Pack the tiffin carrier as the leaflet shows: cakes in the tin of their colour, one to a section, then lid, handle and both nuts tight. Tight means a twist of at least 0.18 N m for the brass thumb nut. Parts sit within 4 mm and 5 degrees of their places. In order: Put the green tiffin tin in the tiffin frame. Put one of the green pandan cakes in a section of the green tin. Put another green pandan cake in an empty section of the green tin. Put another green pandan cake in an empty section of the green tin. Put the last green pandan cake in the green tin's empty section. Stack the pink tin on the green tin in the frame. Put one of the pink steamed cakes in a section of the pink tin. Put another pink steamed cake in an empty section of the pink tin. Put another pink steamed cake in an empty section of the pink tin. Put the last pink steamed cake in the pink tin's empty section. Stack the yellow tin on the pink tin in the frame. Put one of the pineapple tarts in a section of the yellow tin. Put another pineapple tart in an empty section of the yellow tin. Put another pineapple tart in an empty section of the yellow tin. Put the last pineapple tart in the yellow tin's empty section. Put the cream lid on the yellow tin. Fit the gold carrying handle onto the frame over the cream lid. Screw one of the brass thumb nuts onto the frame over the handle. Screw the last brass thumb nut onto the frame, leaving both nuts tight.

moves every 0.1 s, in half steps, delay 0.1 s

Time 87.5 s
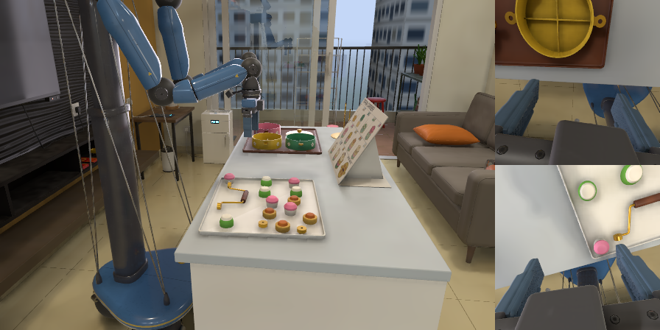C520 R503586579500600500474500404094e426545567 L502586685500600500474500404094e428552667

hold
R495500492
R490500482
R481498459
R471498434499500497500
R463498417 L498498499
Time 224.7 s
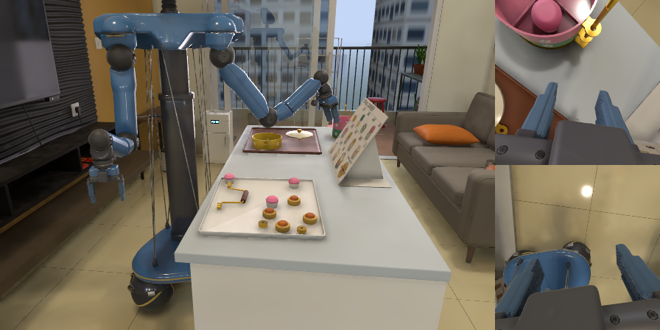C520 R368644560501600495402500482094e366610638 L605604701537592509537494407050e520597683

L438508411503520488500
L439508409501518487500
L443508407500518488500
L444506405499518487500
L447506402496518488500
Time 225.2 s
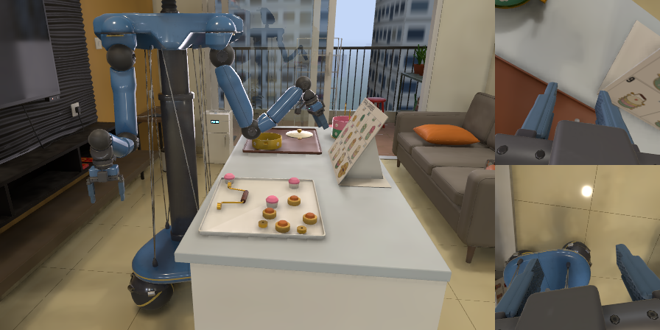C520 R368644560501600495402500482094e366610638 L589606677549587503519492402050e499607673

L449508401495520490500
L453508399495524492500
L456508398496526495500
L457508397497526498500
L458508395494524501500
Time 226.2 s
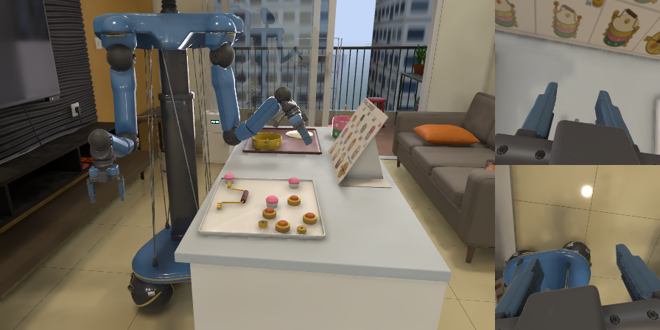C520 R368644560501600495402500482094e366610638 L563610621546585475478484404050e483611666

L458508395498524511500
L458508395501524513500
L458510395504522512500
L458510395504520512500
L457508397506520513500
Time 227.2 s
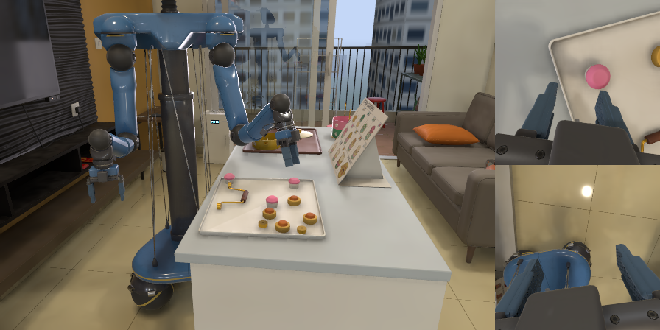C520 R368644560501600495402500482094e366610638 L539615565518595473445487417050e493602638

L459506400510520506500
L459506400510520506500
L459508400512522508500
L459506400511522505500
L460506403511520505500
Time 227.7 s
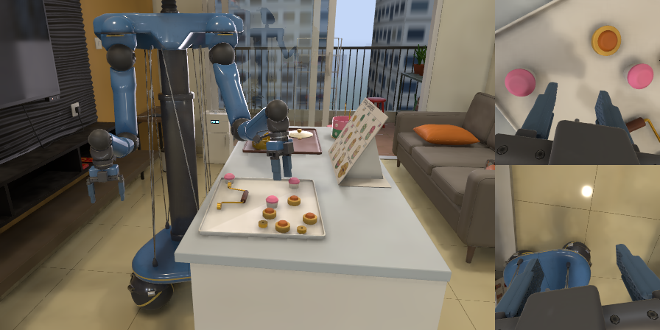C520 R368644560501600495402500482094e366610638 L527617538508598483431493428050e494589617

L463506412513518506500
L468504420515516507500
L476502442517512506500
L484500466517508506500
L493500486511504505500
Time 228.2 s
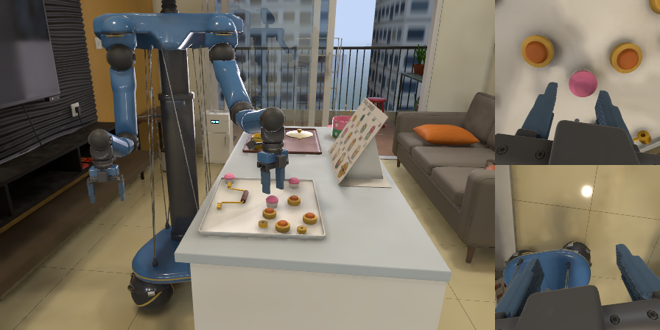C520 R368644560501600495402500482094e366610638 L519619520501600498422499437050e495567598

hold
L500498500500500500500
L500498500500500500500
hold
hold
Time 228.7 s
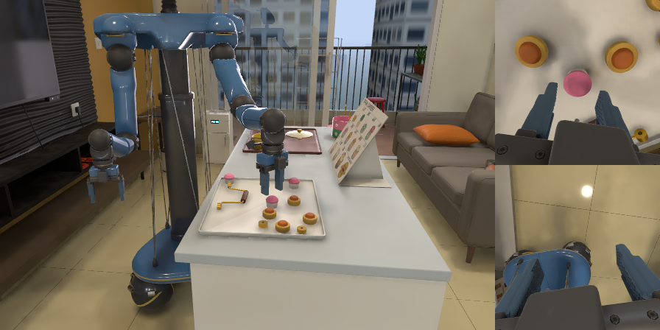C520 R368644560501600495402500482094e366610638 L518619520500600500422500438050e495565596

L502508501
L502518501
L500530500
L501538498500500500497
L500536500
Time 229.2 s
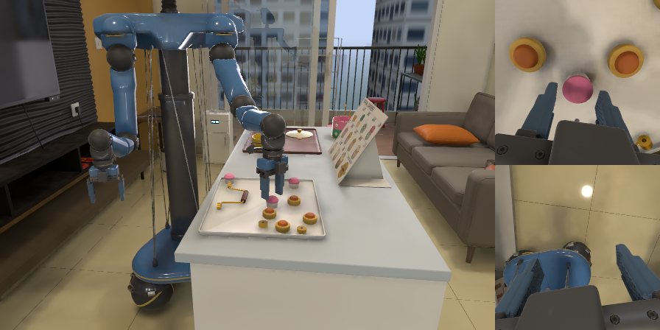C520 R368644560501600495402500482094e366610638 L519625520500600500422500438050e495564596

L500526500
L500516500
L500504500500500500497
hold
L500498500500500500497
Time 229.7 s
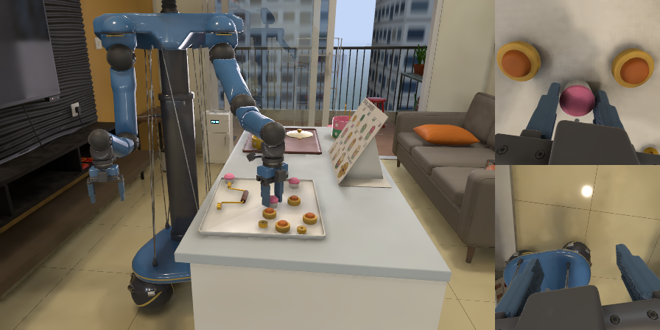C520 R368644560501600495402500482094e366610638 L519629520500600500422500438044e495564596

hold
L500500500500500500497
hold
hold
L499500502500500500497
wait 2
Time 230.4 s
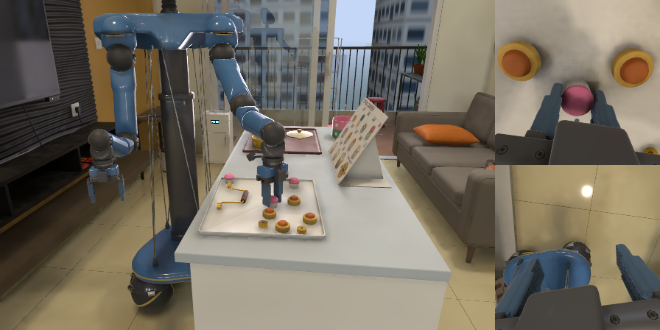C520 R368644560501600495402500482094e366610638 L519629520500600500422500438038e495564596

L502486501500500500497
L502472504498500499500
L507460512492502497500
L511454524489506495500
L514448530487508494497
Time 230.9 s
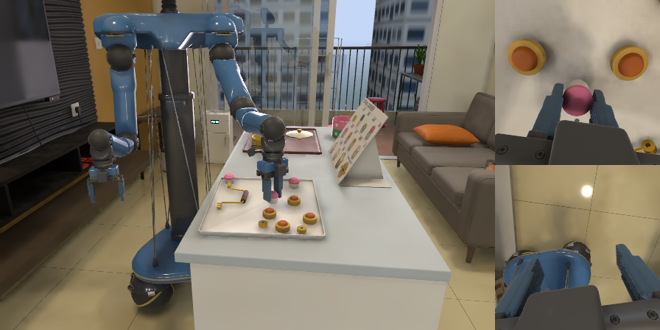C520 R368644560501600495402500482094e366610638 L520622521501600496421499439036e495572601

L515438536484510492500
L517434540480512490500
L516450531485510493500
L509470520492506497500
L503486507497502498500
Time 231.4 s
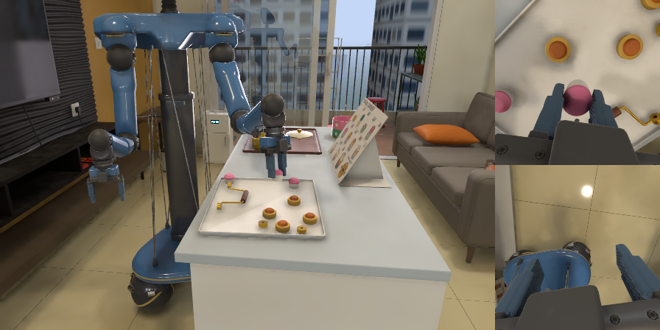C520 R368644560501600495402500482094e366610638 L524608530507598481416495446034e495583610

hold
hold
hold
B499500500
B491503500
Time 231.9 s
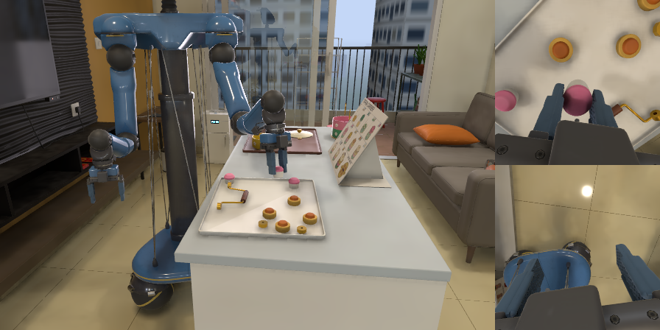C520 R368644560501600495402500482094e366610638 L524607530507598480416496447034e495583610

B479507500
B466511500
B456514500
B447517500
B444518500
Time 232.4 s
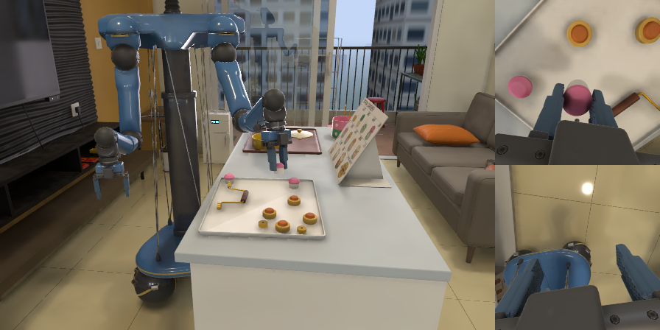C520 R371645577501600495402500482094e369610659 L526607547507598481416496447034e497583631

B445518500
B449517499
B456515499
B466511500
B479507500
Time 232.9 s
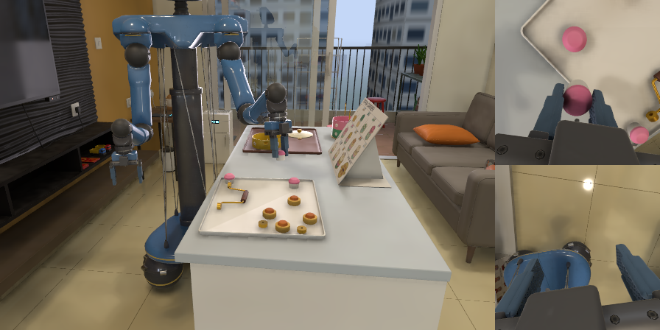C520 R375644606501600495402500482094e373610686 L530607577507598480416495447034e501583658

hold
hold
hold
hold
hold
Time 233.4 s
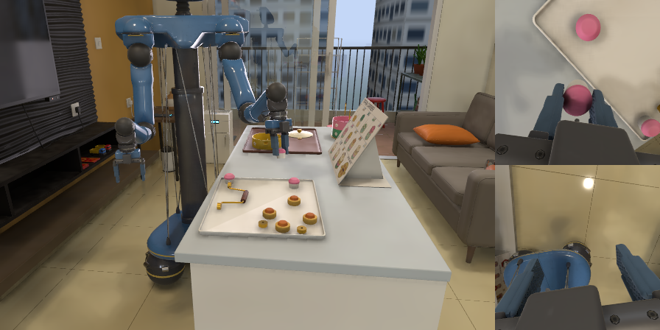C520 R375645608501600495402500483094e373610688 L530607579507598481415496447034e501583659

hold
L501498503
hold
hold
hold
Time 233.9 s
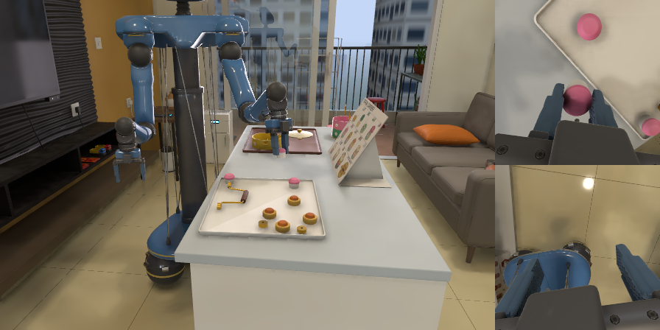C520 R375644609501600495402500482094e373610688 L531607580507598480416496447034e501583660

L511496509497500498500
L523492520494500498500
L544490535494500498500
L561488549495498497500
L575486560496498495500
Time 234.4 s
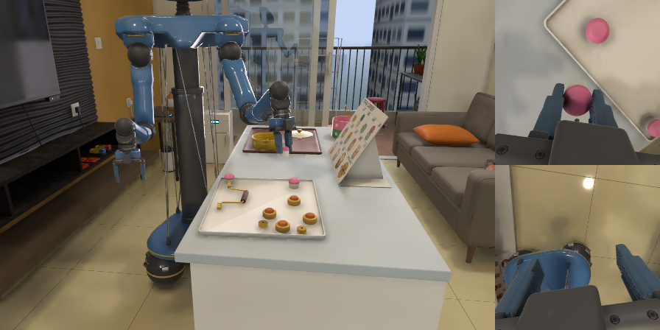C520 R375644609501600495402500482094e373610688 L538605585509597477416495447034e505586665

L584486566496498495500
L585484568496498495500
L583482570496498495500
L580484572497498493500
L579484574496498491500
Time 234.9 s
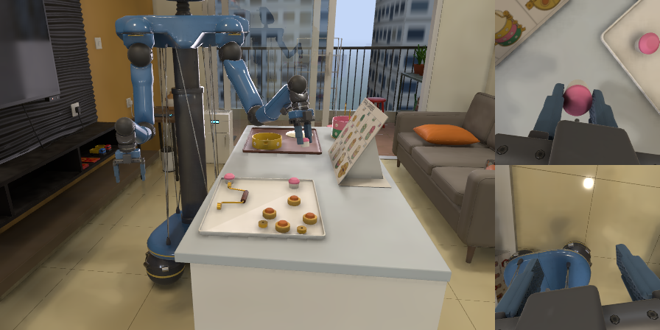C520 R375644609501600495402500482094e373610688 L561601603514595473416496445034e515589674

L576482577496498491500
L571482581498498489500
L569484585498498489500
L568484586499498487500
L563482588501496487500
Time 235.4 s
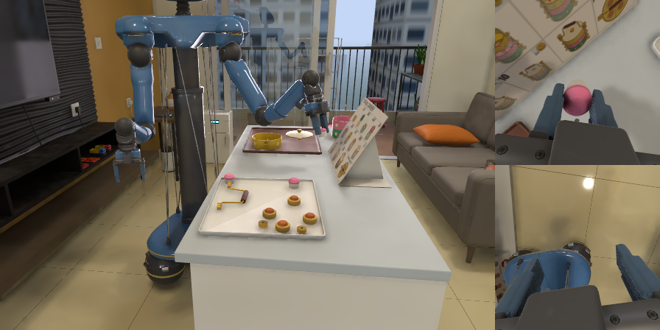C520 R375644609501600495402500482094e373610688 L581597625523592470417502444034e522592685

L559482593501496487500
L557484593503496488500
L556484595503496488500
L556482595505496489500
L553482596506496490500
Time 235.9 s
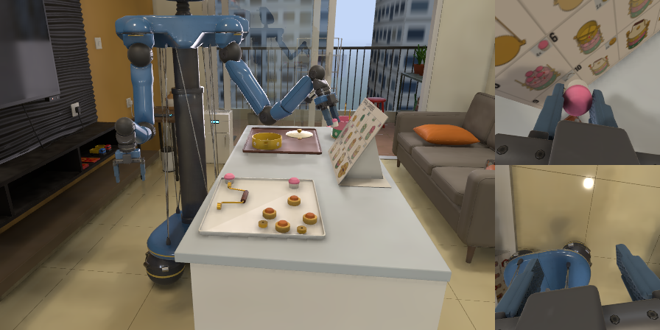C520 R375644609501600495402500482094e373610688 L598592650535589472420513442034e527593696

L553482596508496491500
L555484597510496492500
L555484597509494494500
L552484597510494495500
L552484597512496496500
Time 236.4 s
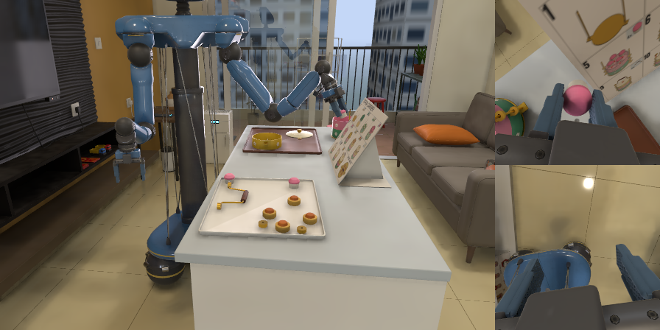C520 R375644609501600495402500482094e373610688 L614588676542588480424523440034e535591706

L552482597511496498500
L552484597511494502500
L550484596513494506500
L549484598511496512500
L546486598511496516500
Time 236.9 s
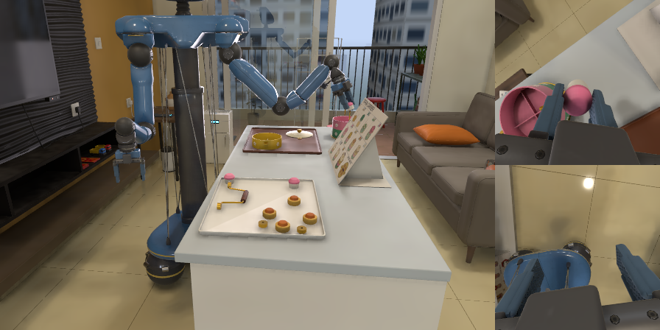C520 R375644609501600495402500483094e373610688 L628584702541591492425528440034e546581715

L545486597510496521500
L543492592509496523500
L535522575507498523500
L522558555504498524500
L509580527502498523500
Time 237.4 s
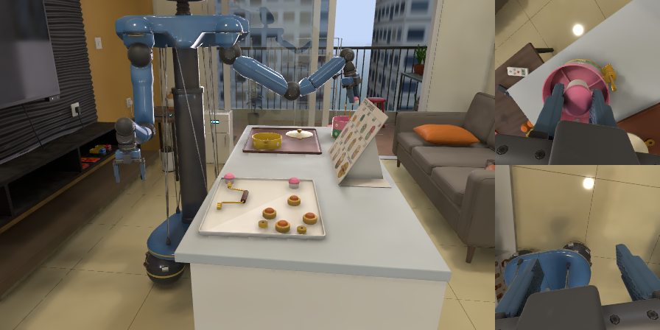C520 R375644609501600495402500482094e373610688 L640585726521598500422516439034e558565725

L498584506500500522500
L495566497499500521500
L494540498500500519500
L496516500500500512500
hold
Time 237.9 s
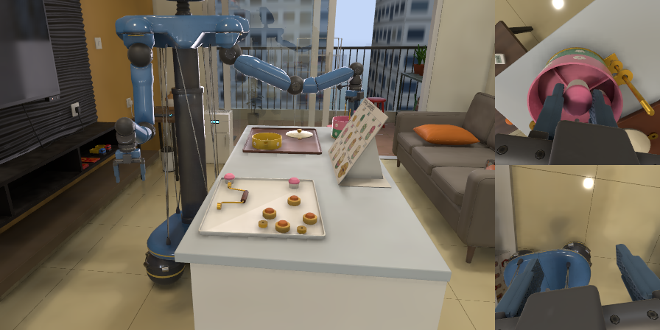C520 R375644609501600495402500482094e373610688 L640602728501600501421501439034e561559725

hold
hold
L498508499
L499518497
L501532498
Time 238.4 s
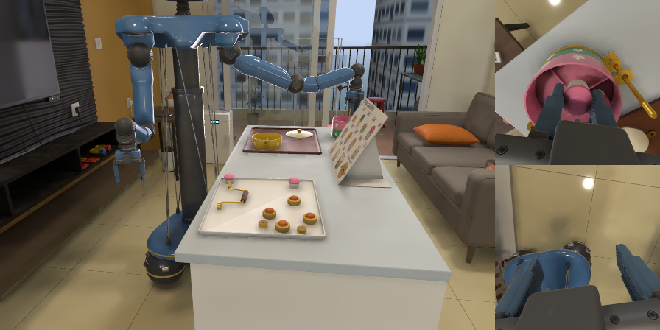C520 R375644609501600495402500482094e373610688 L640604728500600500421501439034e561560725

L500540500
L500542500
L501538498
L499528497
L498516499500500500513
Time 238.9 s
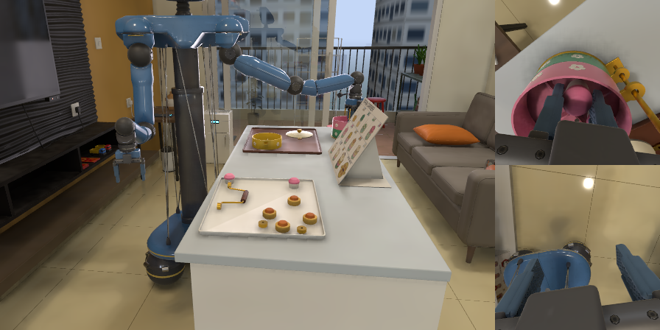C520 R375644609501600495402500482094e373610688 L640614727500600500421500439034e560562725

L500506500
hold
hold
hold
hold
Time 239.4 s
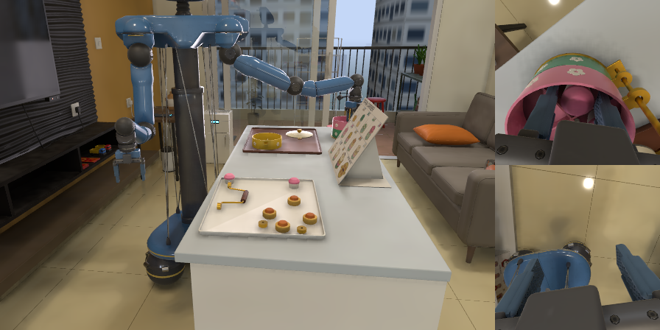C520 R375644609501600495402500482094e373610688 L640616727500600500421500439047e560562725

L502486501501500491500
L504468500500500481500
L504442500501500477500
L504418500501500477500
L506400502502500478500
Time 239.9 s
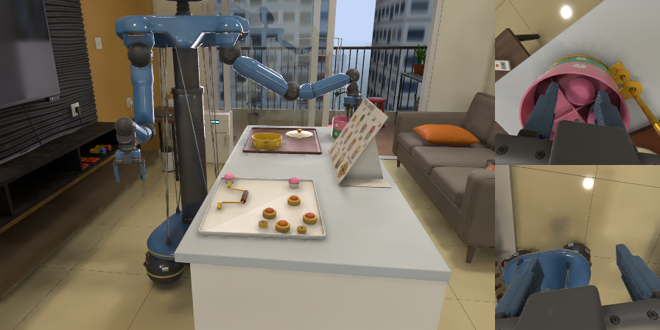C520 R375644609501600495402500482094e373610688 L641604727516599501422513439047e555570725

L504394498502500478503
L491400485501500477500
L474420467498500477500
L453460444497500479500
L436496426495502478500
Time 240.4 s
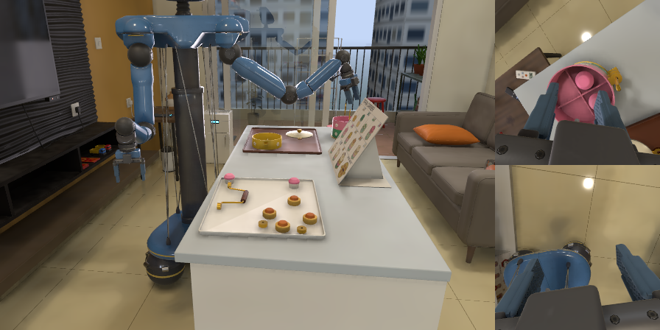C520 R375644609501600495402500483094e373610688 L636581721538593500427530439050e551576721

L429514419493502481500
L427518418492502483500
L427518418490502486500
L427518418489502488500
L425518417486502489500
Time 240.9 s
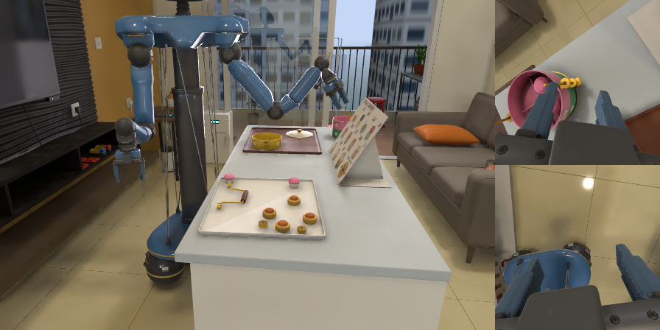C520 R375644609501600495402500482094e373610688 L615585699552585492431536437050e532594713

L425518417485504490500
L426518415485504490500
L425518414484504492500
L423516415482506495500
L424516418482506498500
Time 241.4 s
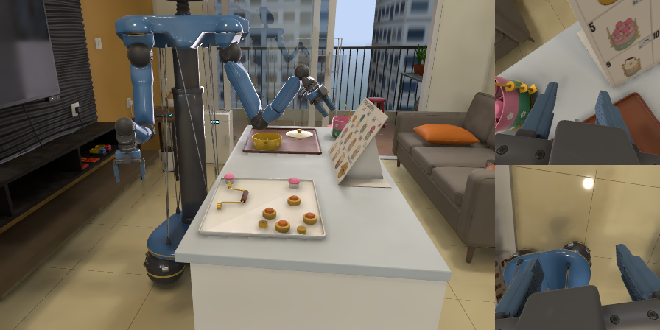C520 R375644609501600495402500483094e373610688 L594589676558578478432532434050e512604709

L422518417482506503500
L423518415482506505500
L423516415484506506500
L421518416485508509500
L420518418484508514500
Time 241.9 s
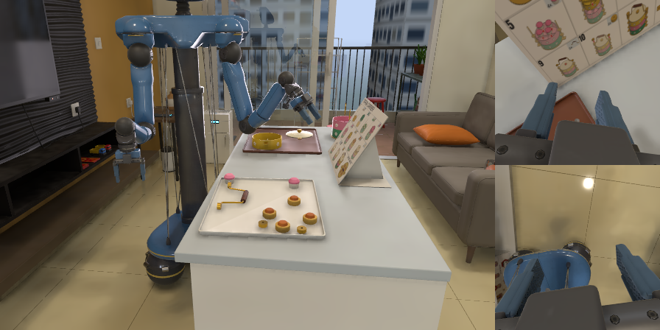C520 R375644609501600495402500482094e373610688 L572594654553576463427519434050e498609708

L421518419486508515500
L420518418489508517500
L420518418493508519500
L419518419494506520500
L419520419496506521500
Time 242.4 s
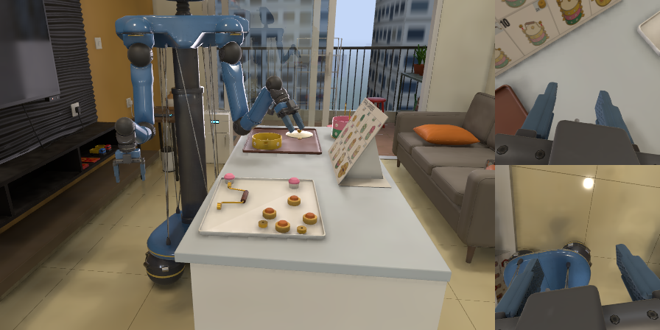C520 R375644609501600495402500482094e373610688 L549599632539580453422501438050e492609704

L419520419498506522500
L419520419502506523500
L419518419505506522500
L419518422506504520500
L418518424510504518500
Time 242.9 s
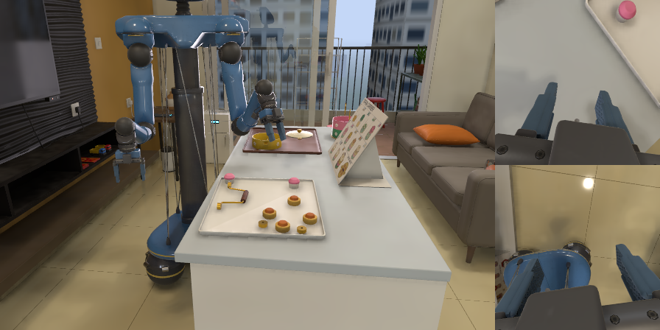C520 R375644609501600495402500482094e373610688 L526604611520587454420487441050e491606693

L418518424514504519500
L420518425517502518500
L420518425519502515500
L421518426520502513500
L421518426519500512500
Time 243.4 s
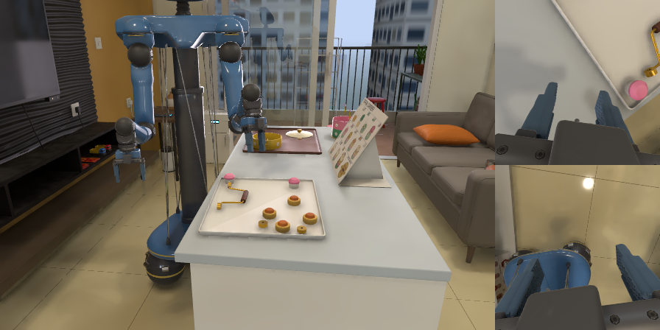C520 R375644609501600495402500483094e373610688 L504609591507595470421486440050e488598674

L422516429520500510500
L422516429521500508500
L429520433522500507500
L440524445521500504500
L464526467522500502500
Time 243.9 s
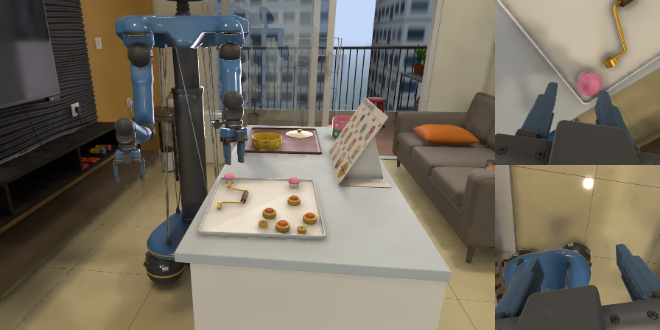C520 R375644609501600495402500483094e373610688 L483615573501600490422495437050e481582655

L486526489521500501500
L498516499
L502504501502502501500
hold
L500498500500500500500
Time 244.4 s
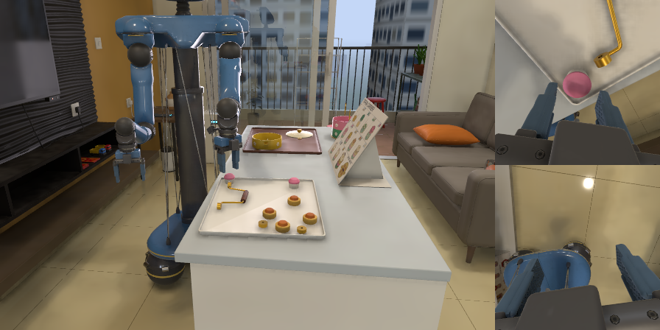C520 R375644609501600495402500482094e373610688 L481619572500600500422500438050e480577650

hold
hold
L502508501
L502520501
L500534500
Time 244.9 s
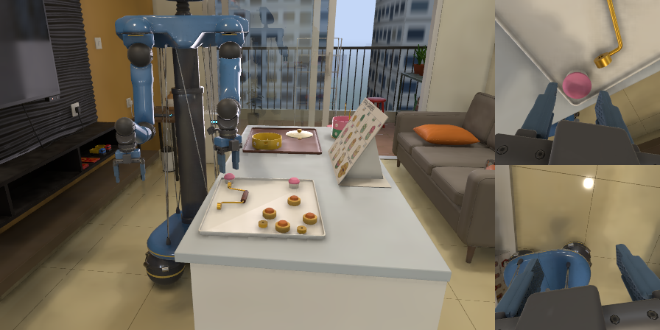C520 R375644609501600495402500483094e373610688 L481621572500600500422500437050e480577650

L500540500500500500497
L500534500
L500524500
L500512500
L500504500500500500497
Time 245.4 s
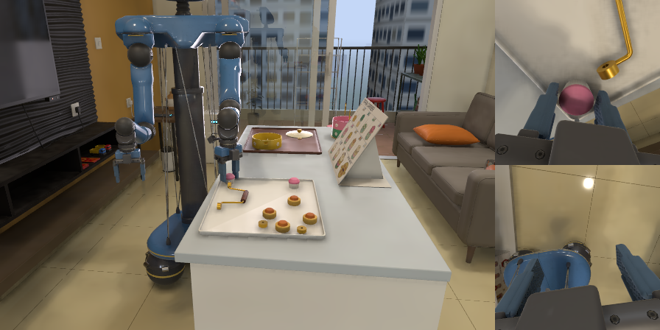C520 R375644609501600495402500482094e373610688 L481629571500600500422500437047e480578651

hold
L500498500500500500497
hold
L500500500500500500497
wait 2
L499500502500500500497
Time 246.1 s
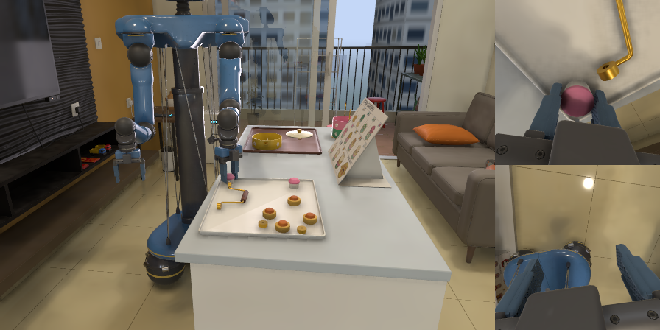C520 R375644609501600495402500482094e373610688 L481629571500600500422501437039e480578651

hold
hold
L500500500499500502497
hold
L502500501500500500500
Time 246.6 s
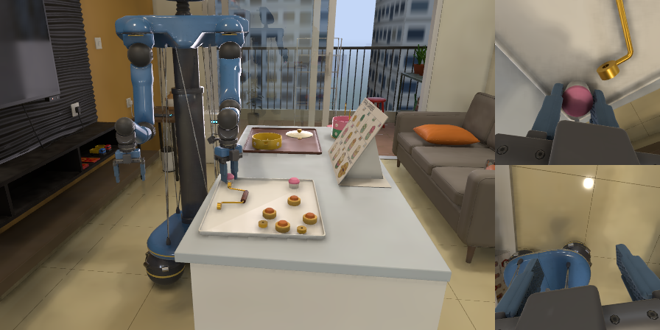C520 R375644609501600495402500482094e373610688 L481629572500600500422500437036e480578651

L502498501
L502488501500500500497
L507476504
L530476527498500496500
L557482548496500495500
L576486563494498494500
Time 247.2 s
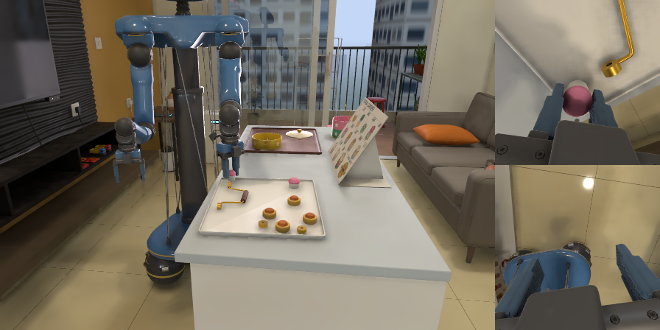C520 R375644609501600495402500482094e373610688 L486625575502600499422501438035e483583656

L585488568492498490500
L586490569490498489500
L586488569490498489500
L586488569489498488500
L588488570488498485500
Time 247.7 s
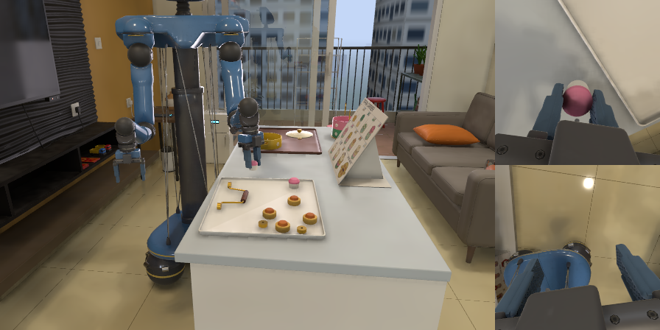C520 R375644609501600495402500482094e373610688 L509621593510599490423501436035e490597673

L588488570490498486500
L588488570493498486500
L588488570495498485500
L586488569497498486500
L586488569500498488500
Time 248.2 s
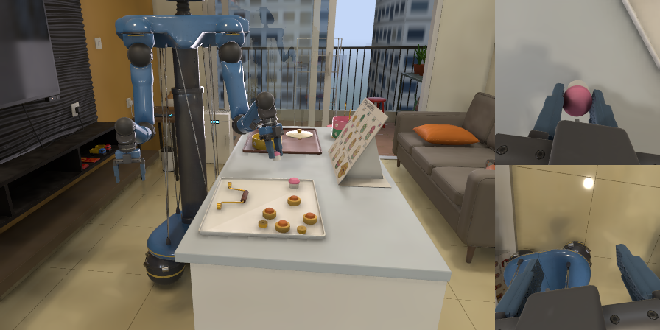C520 R375644609501600495402500482094e373610688 L533618612522596481424505435035e494603687

L587486572502498489500
L586488574502498489500
L584488573505498489500
L584488573506496490500
L583488574507496493500
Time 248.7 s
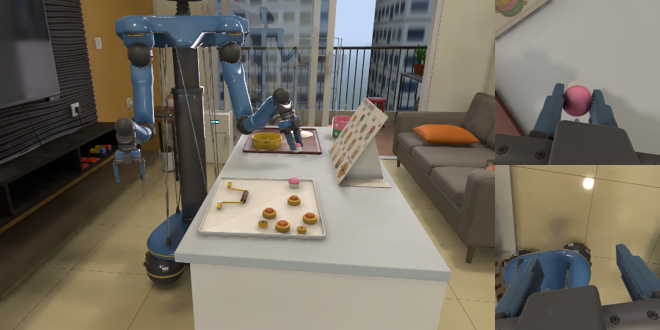C520 R375644609501600495402500482094e373610688 L557615631532593484426513434035e500605694

L578488578508498495500
L576488582508498495500
L572488584507498497500
L568486586507498497500
L564488589
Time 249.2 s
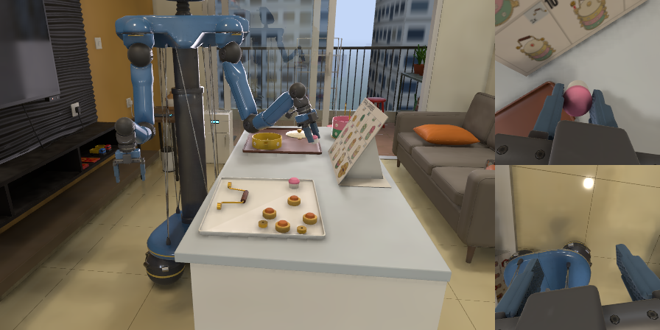C520 R375644609501600495402500482094e373610688 L579612653535593490428520433035e508604700

L559488590503498499500
L557488593503498499500
L553488596504500498500
L552488597
L550488596502498497500
